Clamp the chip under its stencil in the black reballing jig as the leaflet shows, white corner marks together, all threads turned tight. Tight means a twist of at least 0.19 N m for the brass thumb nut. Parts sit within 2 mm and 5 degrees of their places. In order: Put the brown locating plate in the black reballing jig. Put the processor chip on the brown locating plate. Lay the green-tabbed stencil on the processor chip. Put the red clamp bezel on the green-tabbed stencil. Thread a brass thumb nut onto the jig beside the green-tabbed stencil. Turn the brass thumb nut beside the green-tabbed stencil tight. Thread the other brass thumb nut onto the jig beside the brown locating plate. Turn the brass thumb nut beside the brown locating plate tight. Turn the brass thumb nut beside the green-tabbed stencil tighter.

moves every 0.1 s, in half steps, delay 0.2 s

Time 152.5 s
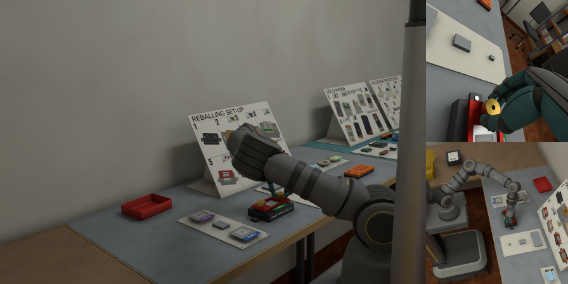C513 R547611541501600500598499519021t513521604i518555606m504554606e522558455

R500498500500510500500t505537481i499475488m500489494
R503498499500526500500i500474488m501488495
R501498498500540500500m501489495
R503498499499550502500t506535483i501475489
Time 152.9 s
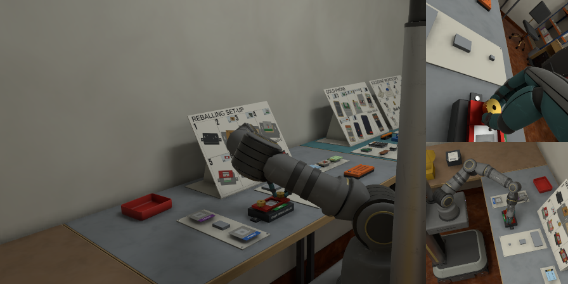C513 R546611541501600500599499515017t511524604i516554605m503553604e522558456

R502498501499554502500t507533485i499477490m500490496
R502498501499554502500t507528488i499480492m501492497
R500498500500554500500t509526490i499483493m501493497
R501498498500554500500t510524491i498484494
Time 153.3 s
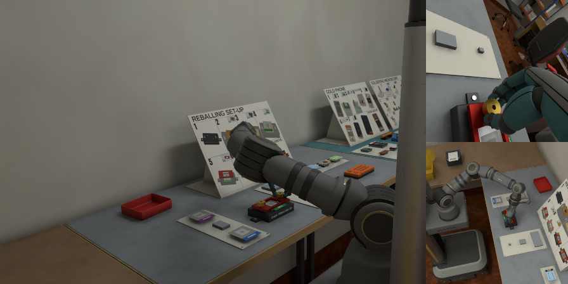C513 R546611541500600500600500491016t508525604i519553605m503553604e523561461

R501498498500546500500t511522492i498486494m500493497
Rt508521493i498487495
Ri497487495
Rt509523492i497486495m500492497
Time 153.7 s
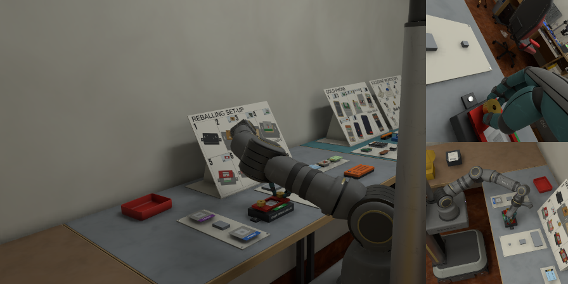C513 R547611541500600500593500464016t510524604i520552605m504554605e526563469

Rt509524491
Rt510525490i498485494
Rt507519494i499488496m500494498
Rt503507499i500496499m500498500
Rt500499500i500501500m500501500
Rt500499500m500501500
Rt500498500i499502500m500502500
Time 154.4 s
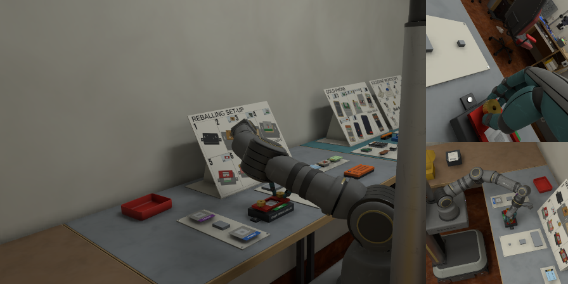C513 R547611541500600500592500461018t510523604i519553605m503555605e527564470

Rt500498500i500502500m500503500
Rt501495500i500506500m500506500
Rt502496500i499506500m500504500
hold
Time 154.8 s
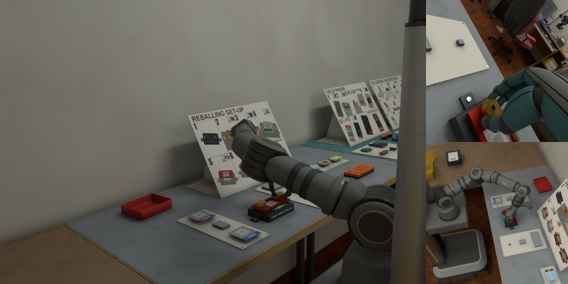C513 R547611541500600500592500461024t510521604i519556606m503557605e527564470

Rt502499500
hold
Rt501500500
Ri500499500
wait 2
R500494500500486500500t500495500i500506500m501506500
R500486500500466500500t500491500i500510500m501510500e484490470
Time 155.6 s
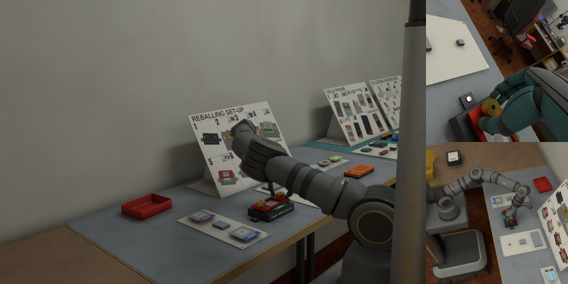C513 R547611541500600500592500461031t512517604i518561606m503560605e527564470

R499470502500430500500e477470435
R500454500500404500500m500505500e476452411
R502436494500410500500
R505420486498434499500
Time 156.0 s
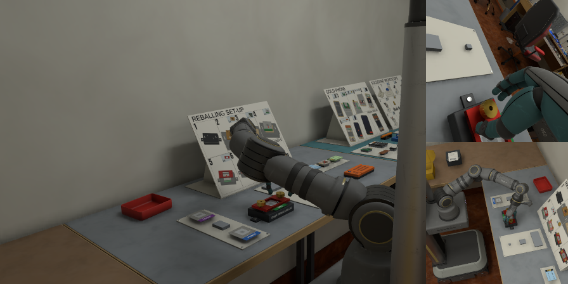C513 R546608541500600500598500481048t512510604i518570606m504569605e525562466

R508404481499458497500
R509392480501470498500
R509398480500478500500
R508414481500482500500
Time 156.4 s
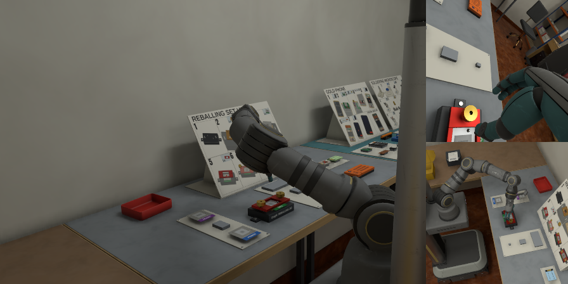C513 R547595539500600500598500519050t512508604i518571606m504570605e524553454

R506444487
hold
hold
hold
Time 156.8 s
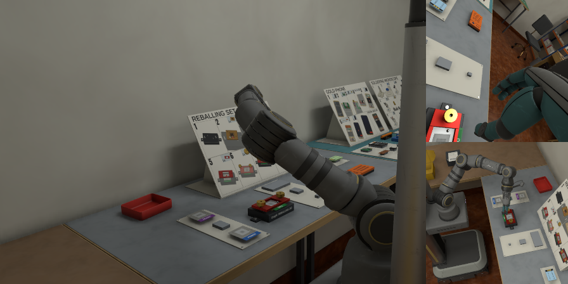C513 R548582536500600500596500528050t512508604i518571606m504570605e527546448

hold
hold
hold
hold
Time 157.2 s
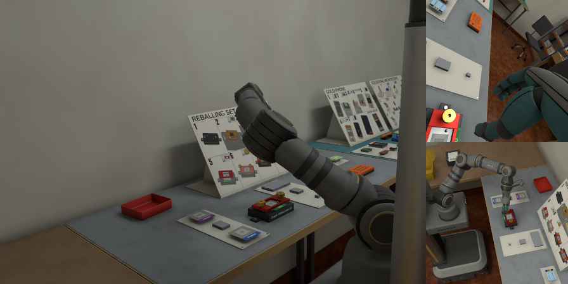C513 R548582536500600500596500528050t512508604i518571606m504570605e528545448

hold
hold
hold
hold
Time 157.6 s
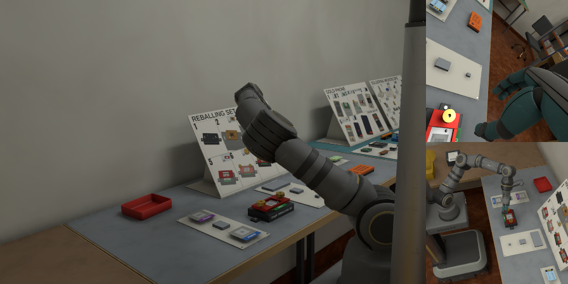C513 R548582536500600500596500528050t512508604i518571606m504570605e528545448

done
